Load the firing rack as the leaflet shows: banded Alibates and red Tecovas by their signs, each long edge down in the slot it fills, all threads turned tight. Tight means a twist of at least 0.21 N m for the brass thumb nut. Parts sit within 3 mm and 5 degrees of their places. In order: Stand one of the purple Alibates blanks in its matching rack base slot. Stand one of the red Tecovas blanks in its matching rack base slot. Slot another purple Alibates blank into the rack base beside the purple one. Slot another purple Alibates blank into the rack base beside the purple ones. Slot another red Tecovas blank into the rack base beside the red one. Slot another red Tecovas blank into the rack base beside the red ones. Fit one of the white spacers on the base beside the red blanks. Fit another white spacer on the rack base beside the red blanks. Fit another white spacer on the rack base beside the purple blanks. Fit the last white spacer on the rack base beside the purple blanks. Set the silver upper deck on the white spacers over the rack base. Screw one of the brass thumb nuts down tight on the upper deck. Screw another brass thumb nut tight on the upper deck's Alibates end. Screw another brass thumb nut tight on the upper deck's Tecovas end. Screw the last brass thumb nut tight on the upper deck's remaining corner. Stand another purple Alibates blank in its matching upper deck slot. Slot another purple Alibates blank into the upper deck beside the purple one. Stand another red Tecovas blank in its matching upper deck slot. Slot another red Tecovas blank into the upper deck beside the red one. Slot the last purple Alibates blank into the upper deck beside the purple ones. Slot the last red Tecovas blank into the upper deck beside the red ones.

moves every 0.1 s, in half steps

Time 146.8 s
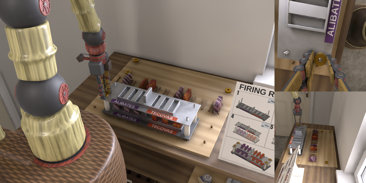C539 R448707506500600500469500405027e441542462

R503496495500532500500
hold
hold
R500496496500522500500
R500496496500544500500
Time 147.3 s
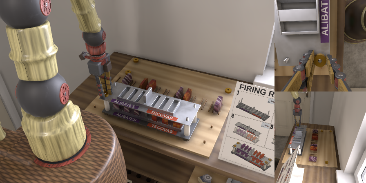C539 R448707505500600500451500413027e441542462

R499496497500556500500
R501496498500556500500
R502496497500556500500
R502496497500552500500
R503496495500534500500
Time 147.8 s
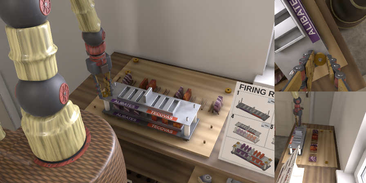C539 R448707506500600500417500444026e441542462

hold
hold
R501496494500524500500
R501496494500542500500
R501496494500552500500
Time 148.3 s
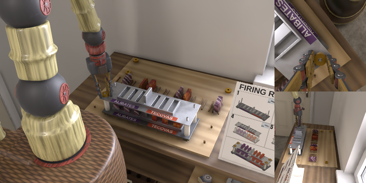C539 R448707506500600500408500461027e441542462

R501496494500550500500
R501496494500534500500
hold
hold
R500496496500502500510
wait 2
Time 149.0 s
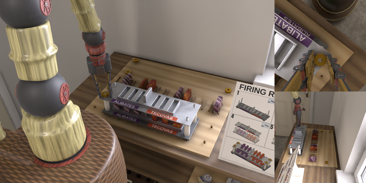C539 R448707506500600500402500479027e441542462

hold
hold
R500496496500502500500
R501498498
hold
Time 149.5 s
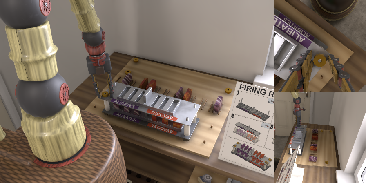C539 R448707505500600500402500480037e441542462

R501498498500492500500
R501498498500454500500
R500498496500414500500
R500498496500394500500
R503498495500390500500
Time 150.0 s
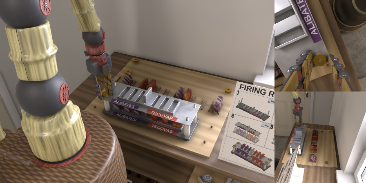C539 R448707505500600500432500427037e441542462

R502498497500390500500
R502498497500390500500
R501498498500390500500
R501498498500390500500
R501498498500390500500
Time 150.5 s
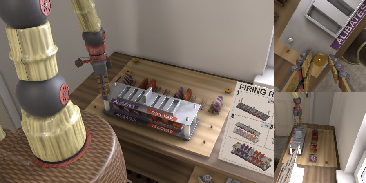C539 R448707505500600500526500404037e441542462

R502498497500390500500
R501498498500390500500
R501498498500390500500
R503498499500390500500
R502498501503390499500
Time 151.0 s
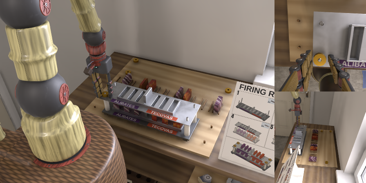C539 R449707505500600500596500472037e441542462

R502498501503390499500
R503498499500390500500
R501498498498390499500
R499498497500390500500
R500498500500390500500
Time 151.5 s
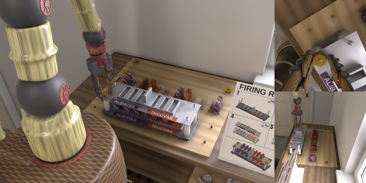C539 R449707506500600500575500566037e441542462

R501498498501390498500
R499498497501388498500
R497498496500388500500
R500498496500390500500
R502498497500390500500
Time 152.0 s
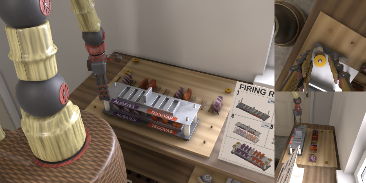C539 R448707505500600500483500599037e441542463

R501498498500390500500
R501498498500390500462
R499498497501390498500
R500498500503398499500
R501498498500434500500
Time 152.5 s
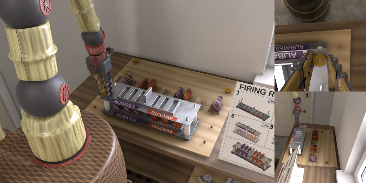C539 R448707505501600500410500543030e441542462

hold
hold
R499496497502500501500
hold
hold
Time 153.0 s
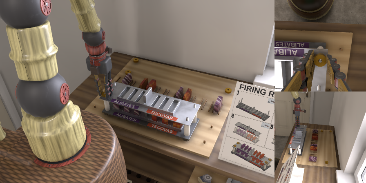C539 R448707505501600500408501538026e441542462

R500496500502526501500
R500496500502554501500
R501496498502568501500
R499496497502570501500
R499496497501570503500
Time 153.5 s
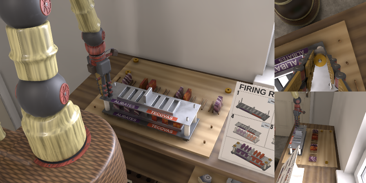C539 R448707505501600500435500576027e441542462

R501496498502568501500
R501496498500568500500
R499496497500568500500
R499496497499568502500
R497498498501564503500
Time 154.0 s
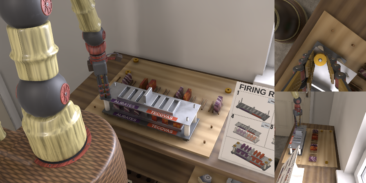C539 R449707505500600500489501599028e441542463

R498498499502544501500
hold
hold
hold
R502498497500522500500
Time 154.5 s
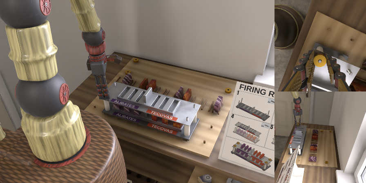C539 R448707506500600500503500600026e441542463

R504498497500542500500
R502496497502550501500
R501496498502546501500
R499496497500530500500
hold
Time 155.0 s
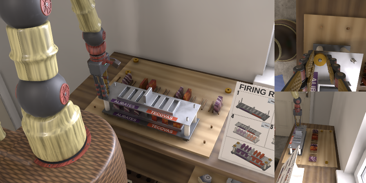C539 R449707505500600500537500593026e441542463

hold
hold
R498496499502502501512
hold
hold
hold
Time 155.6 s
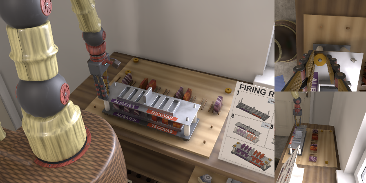C539 R449707505500600500538500593028e441542462

hold
hold
hold
hold
hold
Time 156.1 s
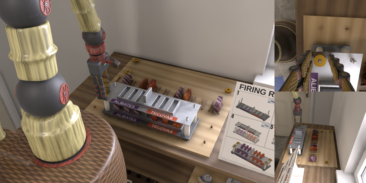C539 R448707506500600500538500593038e441542462

hold
R502470497
R503442502500502500503
R509428528500518500503
R518436554500538500503
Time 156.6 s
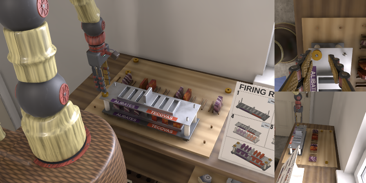C539 R450696509500600501546499589039e440537457

R526466581500554500503
R528500594497564501500
R527524598497566501500
R527532595500564500500
R527532591503564499500
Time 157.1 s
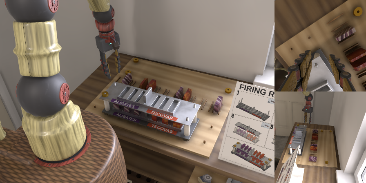C539 R457699535500600498587501549041e444545470

R528532589503564499500
R528534589503564499500
R527538591503564499500
R526538593503564499500
R525540590503562499500
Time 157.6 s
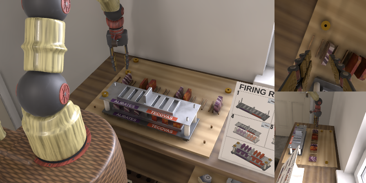C539 R464710560500600498600500491041e449563487

R525544585503560499500
R525550578503556499500
R520552559503542499500
R512548536504526500500
R505528516504514500500
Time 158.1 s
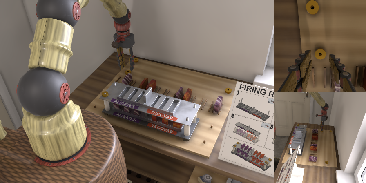C539 R468724576499600498589500454041e452583499

hold
R501494498
hold
R502500497
R502514497
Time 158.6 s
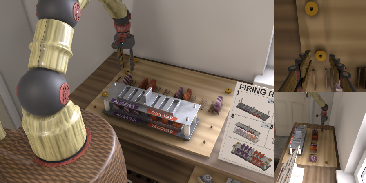C539 R469724577500600500588500453041e452584499

R502526497
R502528497
R502520497
R500514496
R500506496
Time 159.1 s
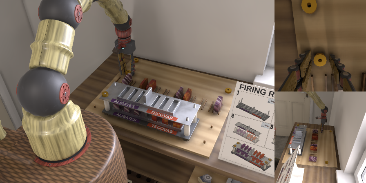C539 R469731576500600499589500453041e453589501

hold
hold
R501496498500500500460
R501496498500500500460
R501496498500500500460
hold
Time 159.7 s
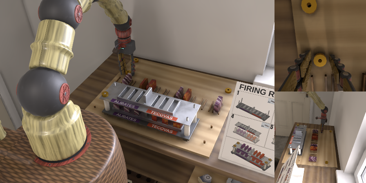C539 R469731576500600499589500453041e453589501

hold
R499496497500500500462
hold
hold
hold
